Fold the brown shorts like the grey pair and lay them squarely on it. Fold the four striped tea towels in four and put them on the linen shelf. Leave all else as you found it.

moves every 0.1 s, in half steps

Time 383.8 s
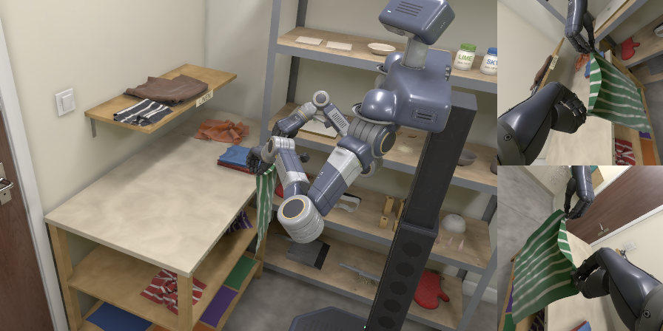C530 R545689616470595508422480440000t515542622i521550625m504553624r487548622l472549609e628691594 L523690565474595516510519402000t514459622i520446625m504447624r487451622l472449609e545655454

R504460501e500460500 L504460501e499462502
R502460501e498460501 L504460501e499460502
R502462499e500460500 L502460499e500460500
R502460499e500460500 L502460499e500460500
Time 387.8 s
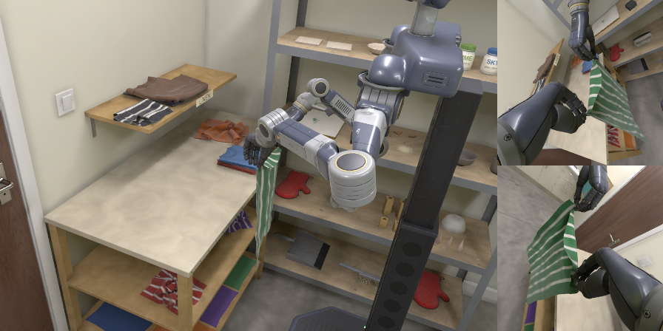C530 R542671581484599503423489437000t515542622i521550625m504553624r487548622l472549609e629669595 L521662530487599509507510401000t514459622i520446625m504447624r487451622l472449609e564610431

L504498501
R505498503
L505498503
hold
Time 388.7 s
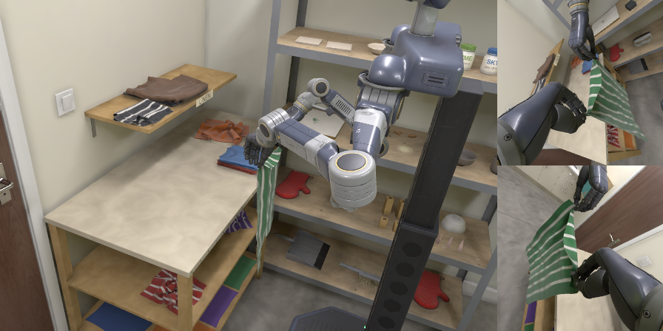C530 R542671581484599503423489437000t515542622i521550625m504553624r487548622l472549609e629669595 L521661530487599509507510401000t514459622i520446625m504447624r487451622l472449609e564610431

hold
hold
hold
hold
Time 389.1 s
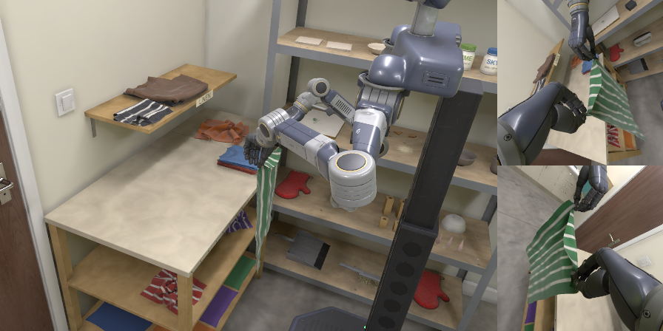C530 R542671581484599503423489437000t515542622i521550625m504553624r487548622l472549609e629669595 L521661530487599509507510401000t514459622i520446625m504447624r487451622l472449609e564610431

hold
hold
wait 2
B505500500
B514500500
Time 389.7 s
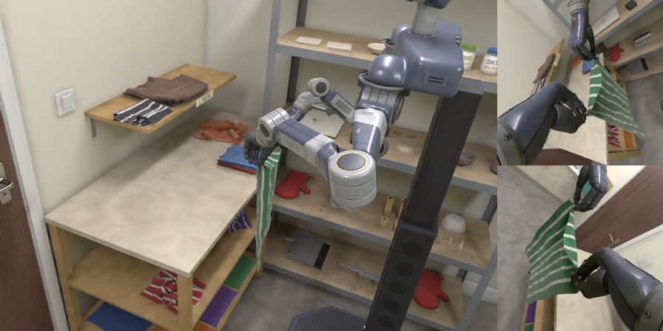C530 R541670582483599503423489437000t515542622i521550625m504553624r487548622l472549609e628669595 L521661530486599509507510401000t514459622i520446625m504447624r487451622l472449609e563610431

L499500502 B524501501
B533501501
B542501501
B548501501
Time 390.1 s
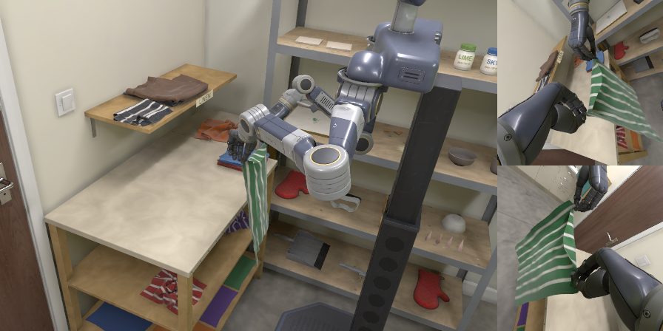C530 R526670587483599503423489437000t515542622i521550625m504553624r487548622l472549609e615669600 L506661535487599509508510401000t514459622i520446625m504447624r487451622l472449609e550610436

B551502501
B553502501
B553501501
B550501501
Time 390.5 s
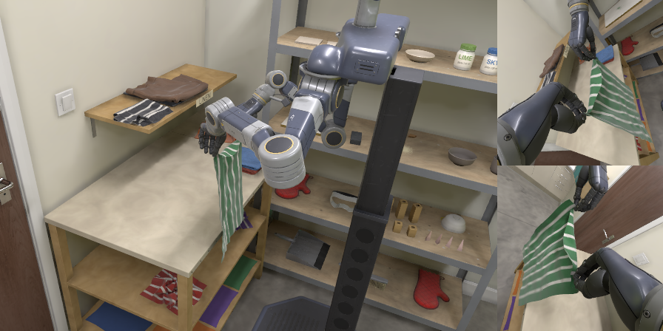C530 R503671595484599503423489437000t515542622i521550625m504553624r487548622l472549609e593669608 L483662544487599509508510401000t514459622i520446625m504447624r487451622l472449609e529610444

B545501500
B539501500
B532501501
B523501501
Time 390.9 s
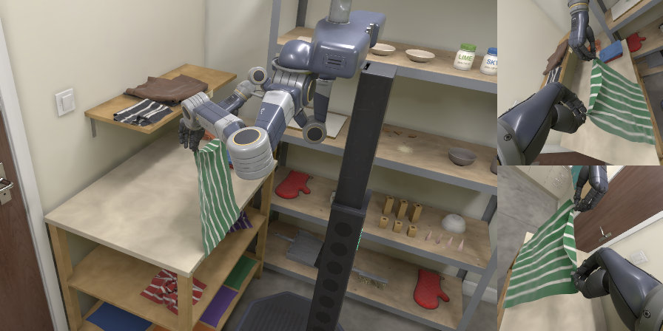C530 R488671601484599503424489436000t515542622i521550625m504553624r487548622l472549609e577669615 L468662550487599509508510401000t514459622i520446625m504447624r487451622l472449609e513610450

B512500500
hold
hold
hold
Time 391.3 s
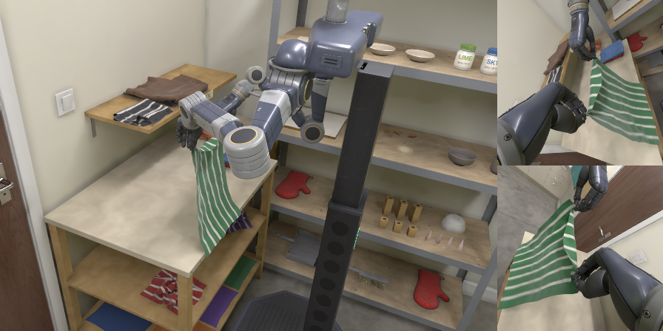C530 R488670601483599503424489436000t515542622i521550625m504553624r487548622l472549609e574669616 L467661550487599509508510401000t514459622i520446625m504447624r487451622l472449609e510610451

hold
hold
R495502503
hold
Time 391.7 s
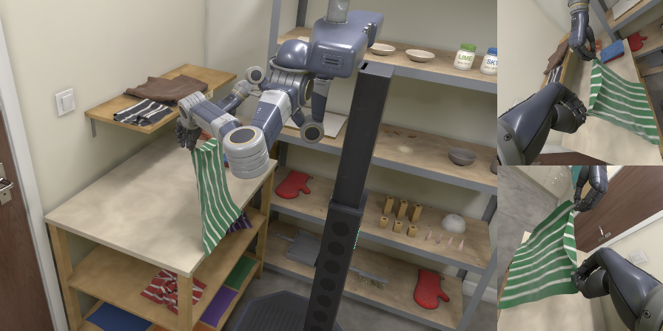C530 R486671602484599503424489436000t515542622i521550625m504553624r487548622l472549609e574669616 L466662550487599509508510401000t514459622i520446625m504447624r487451622l472449609e509610452

hold
hold
hold
hold
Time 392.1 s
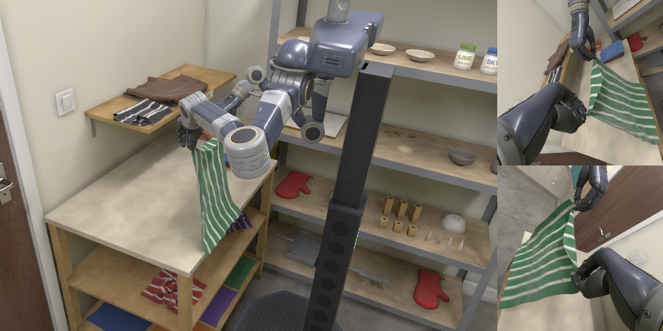C530 R487671602483599503424489436000t515542622i521550625m504553624r487548622l472549609e574669616 L467661550487599509508510401000t514459622i520446625m504447624r487451622l472449609e510610452

hold
hold
hold
hold
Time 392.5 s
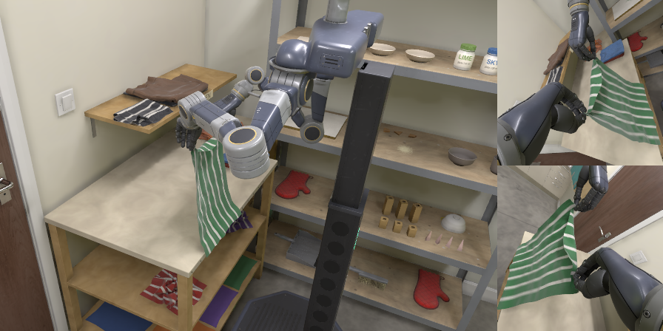C530 R487671602484599503424489436000t515542622i521550625m504553624r487548622l472549609e574669616 L466662550487599509508510401000t514459622i520446625m504447624r487451622l472449609e509610452

hold
R497498505 L497498505
R487498507501500502500 L487498507501500502500
R476498512 L476500512
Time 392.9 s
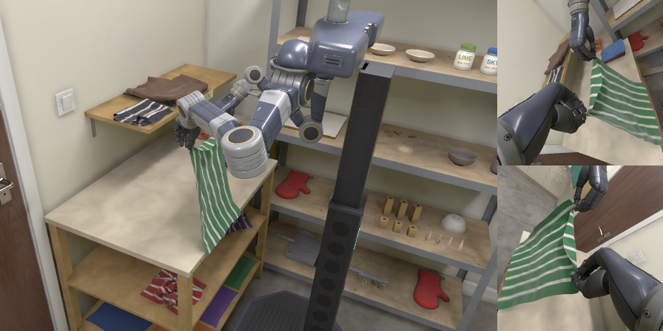C530 R485670603483598503424489436000t515542622i521550625m504553624r487548622l472549609e572669615 L464661551486599509508510401000t514459622i520446625m504447624r487451622l472449609e508610452

R471498514501500504500 L471500514501500504500
R467498515 L469500514
R469498514501502504500 L469500514501502504500
R471496514501502504500 L471498516501502504500
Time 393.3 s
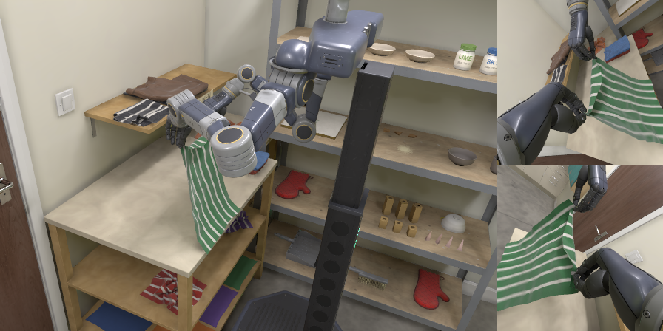C530 R477670606481598504423488437000t515542622i521550625m504553624r487548622l472549609e566668615 L456662554484598510507511401000t514459622i520446625m504447624r487451622l472449609e503612455

R473496513501500504500 L473498515501500504500e476500512
R478496512501500504500 L478498512501500504500e480500511
R484498510 L484500508501500504500e487502507
R493498506
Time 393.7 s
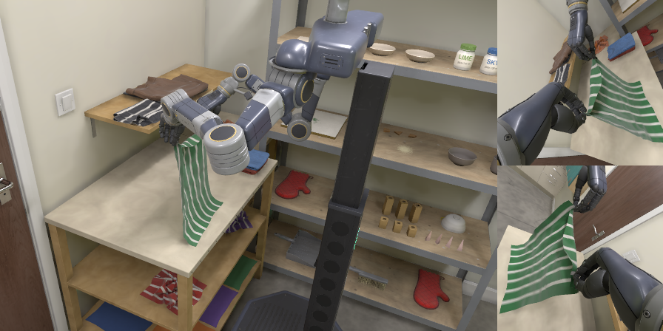C530 R471670608479598505424487437000t515542622i521550625m504553624r487548622l472549609e562668615 L451662556482598511507512401000t514459622i520446625m504447624r487451622l472449609e498612458

R501496502501500502500
L504498501
hold
hold
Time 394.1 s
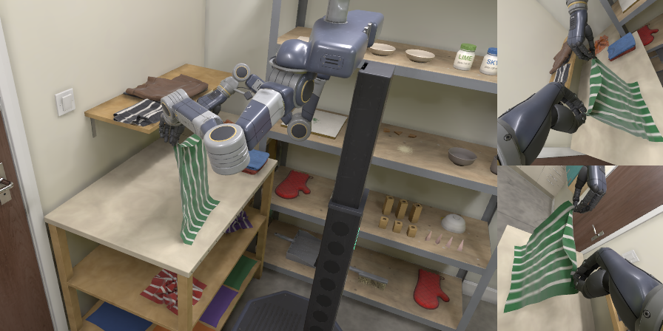C530 R471670608478598505424486437000t515542622i521550625m504553624r487548622l472549609e562667615 L451662556482598511507512401000t514459622i520446625m504447624r487451622l472449609e498612458

R502500501
hold
hold
hold
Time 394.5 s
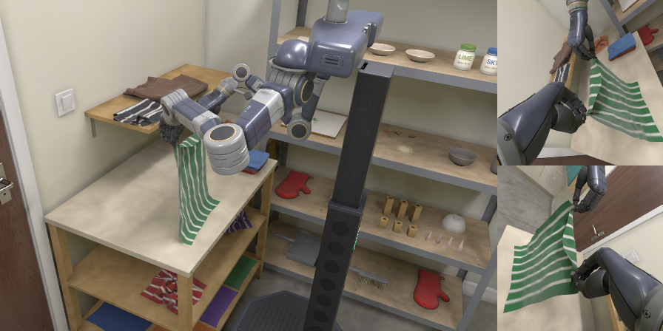C530 R471670608478598505424486437000t515542622i521550625m504553624r487548622l472549609e562667615 L451662556482598511507512401000t514459622i520446625m504447624r487451622l472449609e498612458

hold
hold
hold
hold
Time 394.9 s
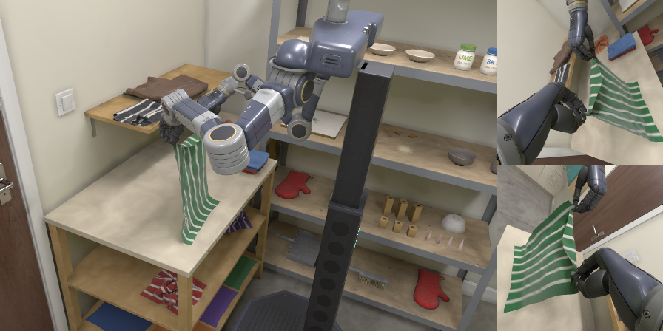C530 R471670608478598505424486437000t515542622i521550625m504553624r487548622l472549609e562667615 L451662556482598511507512401000t514459622i520446625m504447624r487451622l472449609e498612458

hold
hold
hold
hold
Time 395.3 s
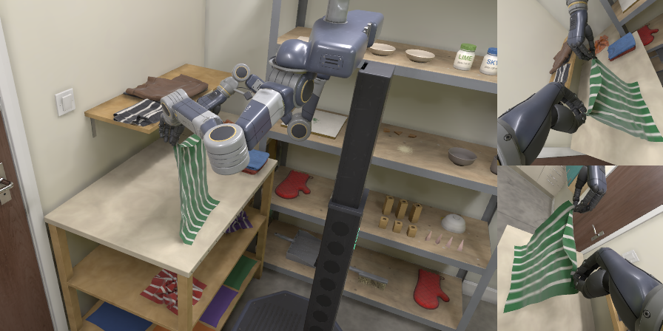C530 R471670608478598505424486437000t515542622i521550625m504553624r487548622l472549609e562667615 L451662556482598511507512401000t514459622i520446625m504447624r487451622l472449609e498612458

hold
hold
hold
R501502504 L492498508
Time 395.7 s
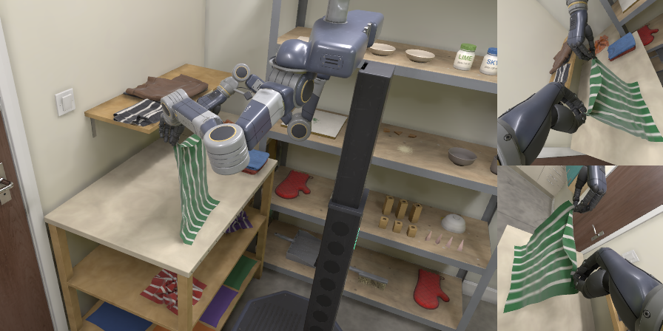C530 R471670608478598505424486437000t515542622i521550625m504553624r487548622l472549609e562667615 L451662556482598511507512401000t514459622i520446625m504447624r487451622l472449609e498612458

R498508507501500502500 L481498515501500502500
R493516512 L472500520
R487522514503500503500 L464502522501500504500
R481526513503500505500 L466508519503500505500
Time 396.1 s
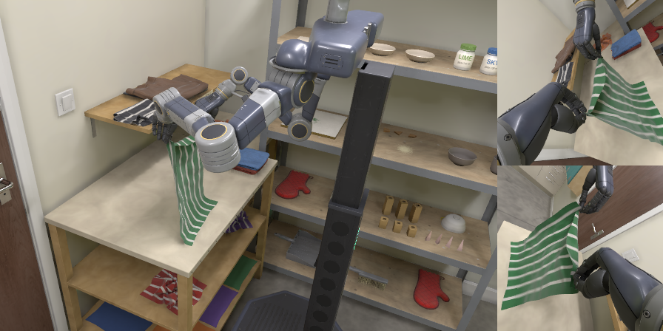C530 R468674610476597506424486436000t515542622i521550625m504553624r487548622l472549609e562668615 L444662561480597512506513401000t514459622i520446625m504447624r487451622l472449609e493613462

R478530512502500506500 L471514516503500505500e484512517
R474532513502500506500 L476520512502500508500
R471536516502500506500 L478528510502500508500
R467536517502500508500 L478534512503500505500
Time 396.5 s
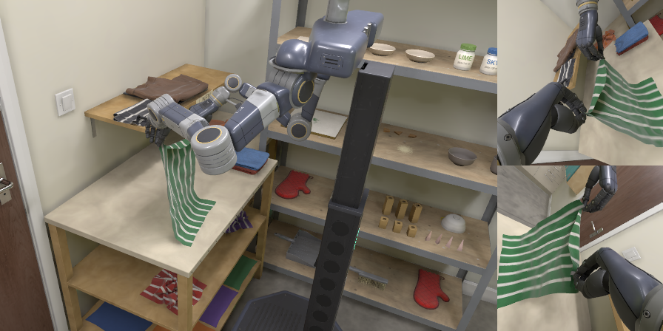C530 R461682613473596507425484436000t515542622i521550625m504553624r487548622l472549609e562668615 L437668563476596514506516401000t514459622i520446625m504447624r487451622l472449609e491617465

R463538518502500508500 L480536511502500506500
R463538518503500505500 L478536512502500508500
R465538517503502505500 L478536512502500508500e494524518
R469538514502502508500 L476536512503500505500e493522520
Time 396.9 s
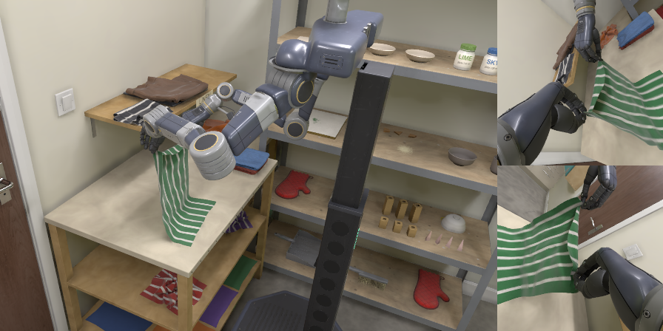C530 R453690617469594510425482436000t515542622i521550625m504553624r487548622l472549609e559667616 L432677566471595516505518402000t514459622i520446625m504447624r487451622l472449609e490623469

R471536514503500510500 L476536512504500507500
R471536516504500509500 L474536513502500508500
R471536516504500507500 L473536515502500508500
R471536514502500508500 L471536516504500509500
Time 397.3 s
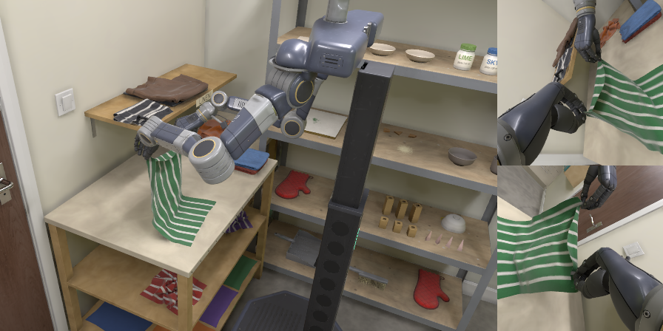C530 R445699620463592512426479436000t515542622i521550625m504553624r487548622l472549609e556666616 L425685569466592518504520402000t514459622i520446625m504447624r487451622l472449609e489630474

R473534513503500510500 L473538513504500509500
R478528512504500507500 L478532512502498508500
R486518508 L486522508
R495508503501500504500 L495510503501500502500
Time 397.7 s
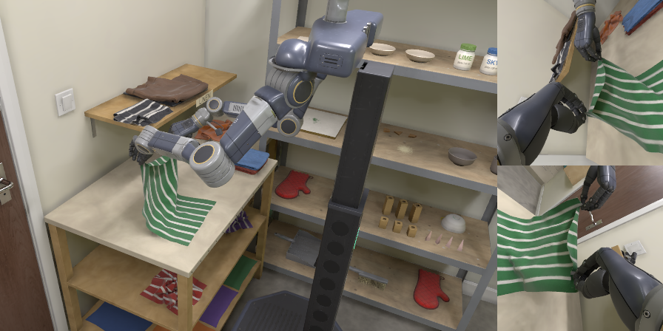C530 R440705622460591514427477435000t515542622i521550625m504553624r487548622l472549609e553665617 L420692571463591519503522402000t514459622i520446625m504447624r487451622l472449609e489636480

hold
hold
hold
hold
hold
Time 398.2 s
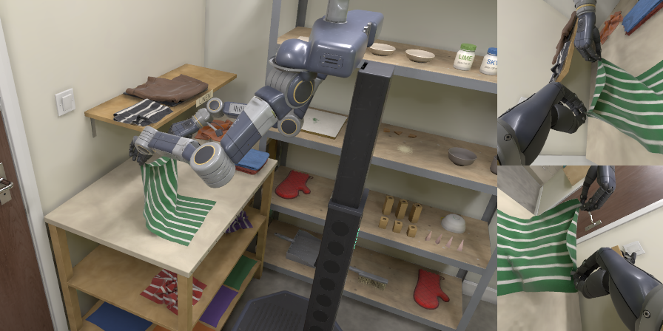C530 R440705622459590514428477435000t515542622i521550625m504553624r487548622l472549609e553665617 L420692571462591520503522403000t514459622i520446625m504447624r487451622l472449609e489636480

L501498502
R500500500 L501496502
hold
hold
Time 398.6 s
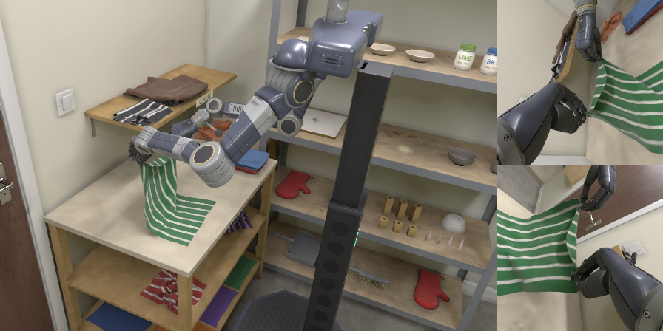C530 R440705622459590514428477435000t515542622i521550625m504553624r487548622l472549609e553665617 L419691571462591520503522403000t514459622i520446625m504447624r487451622l472449609e489636480

hold
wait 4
R496506499501496502500 L499504498501496504500
R488516495502492506500 L495512495502492506500e504506501
R480526493503488510500 L490520492503488510500e509514502
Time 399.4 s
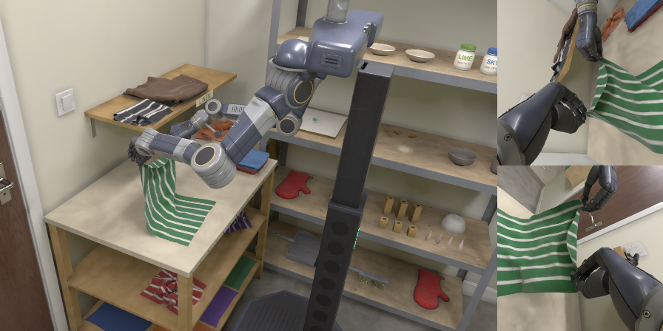C530 R438707622457589513430476433000t515542622i521550625m504553624r487548622l472549609e551664617 L418693571460590519505523403000t514459622i520446625m504447624r487451622l472449609e490637480

R473536491503486510500 L483528490503486512500e516524506
R468540490503488510500 L480536487504488509500e519532516
R466540490502492508500 L477540483503492505500
R473534491 L479540485501496504500
